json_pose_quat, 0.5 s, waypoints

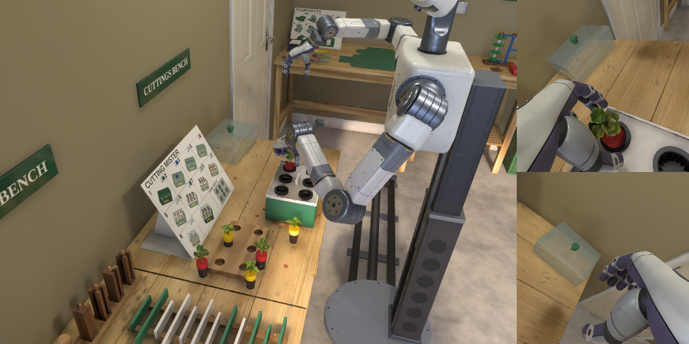R 500 -383 1181, 0 0 -100, 100 0 0, 65, tips 15 7 125, 21 87 125, 4 87 125, -12 88 122, -27 88 109. L 448 -77 955, -12 -22 -97, -76 64 -5, 66, tips 15 -6 124, 24 -87 125, 6 -87 125, -10 -40 66, -21 -39 60. Base. Camera 227 1280 1771, 21 -81 -54, -96 -26 2
{"right": {"position": [0.500, -0.383, 1.181], "rotation": [0.000, 0.707, 0.707, 0.000], "gripper": 0.065, "thumb": [0.015, 0.007, 0.125], "index": [0.021, 0.087, 0.125], "middle": [0.004, 0.087, 0.125], "ring": [-0.012, 0.088, 0.122], "little": [-0.027, 0.088, 0.109]}, "left": {"position": [0.448, -0.077, 0.955], "rotation": [0.103, 0.416, -0.900, 0.074], "gripper": 0.066, "thumb": [0.015, -0.006, 0.124], "index": [0.024, -0.087, 0.125], "middle": [0.006, -0.087, 0.125], "ring": [-0.010, -0.040, 0.066], "little": [-0.021, -0.039, 0.060]}, "base": [0.000, 0.000, 0.000]}

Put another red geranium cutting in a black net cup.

{"right": {"middle": [0.004, 0.088, 0.125], "little": [-0.028, 0.090, 0.109]}, "left": {"position": [0.448, -0.031, 1.007], "rotation": [0.103, 0.413, -0.902, 0.074], "gripper": 0.067, "thumb": [0.015, -0.005, 0.124], "middle": [0.006, -0.088, 0.125]}}
